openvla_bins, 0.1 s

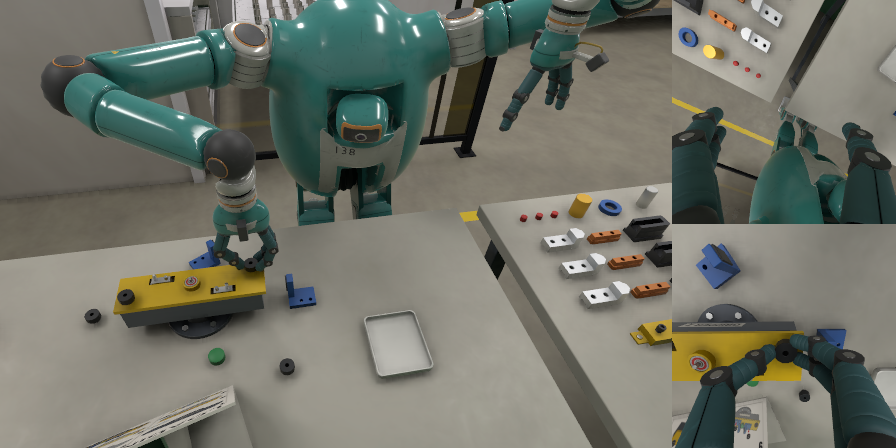R -157 68 772, -3 71 70, 97 -14 18, 15, tips 0 -17 145, 12 14 146, -12 16 146. L 362 -208 782, -2 72 70, -81 40 -43, 126, tips 0 75 145, 12 -74 147, -12 -74 147. Base. Camera 1548, 2 -71 -70

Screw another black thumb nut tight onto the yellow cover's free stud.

128 128 128 128 128 128 34 128 110 135 128 140 132 128 142 133 128 128 128 128 128 128 255 128 128 128 128 128 128 128 128 128 128 128 128
